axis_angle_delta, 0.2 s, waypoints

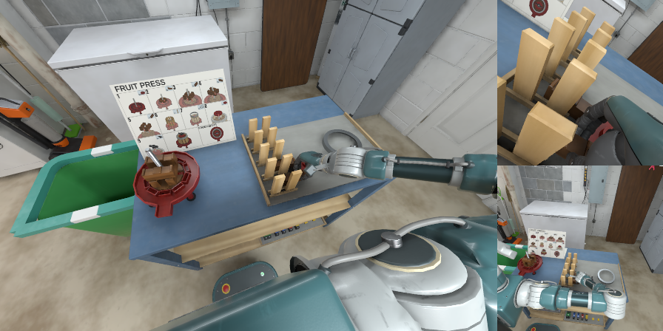R 379 -323 44, -1 12 -99, 100 -2 -1, 20, tips 15 29 124, 23 64 125, 6 64 125, -10 40 60, -21 41 55. Base. Head -18 55. Camera 119 -28 590, 54 -18 -82, -32 -95 0

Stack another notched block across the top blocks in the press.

position: 0.0 -0.1 4.2; rotation: 0.71 0.15 0.69 0.3; gripper: 0.6; thumb: 0.3 2.6 -1.0; index: -0.1 -1.4 -0.4; middle: 0.0 -1.5 -0.6; ring: 0.0 0.1 -0.4; little: 0.0 0.0 -0.3
base: 0.0 0.0 0.0
head: 0.1 0.0
